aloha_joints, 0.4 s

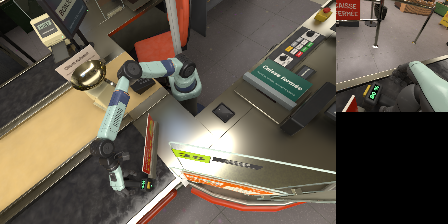R joints 64 57 59 51 -21 56 -8, 642 -376 117, 9 33 -94, 97 -26 0, 58, tips 15 10 124, 21 83 125, 4 83 125, -13 84 122, -28 86 109. Camera 754 -91 949, -46 -6 -89, 18 97 -16
[1.115, 0.986, 1.027, 0.890, -0.369, 0.985, -0.141, 0.61, 0.015, 0.010, 0.124, 0.021, 0.083, 0.125, 0.004, 0.083, 0.125, -0.013, 0.084, 0.122, -0.028, 0.086, 0.109]

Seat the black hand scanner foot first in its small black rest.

[1.131, 1.022, 1.015, 0.939, -0.369, 0.923, -0.169, 0.51, 0.015, 0.015, 0.124, 0.021, 0.079, 0.125, 0.004, 0.078, 0.125, -0.013, 0.079, 0.122, -0.028, 0.081, 0.109]
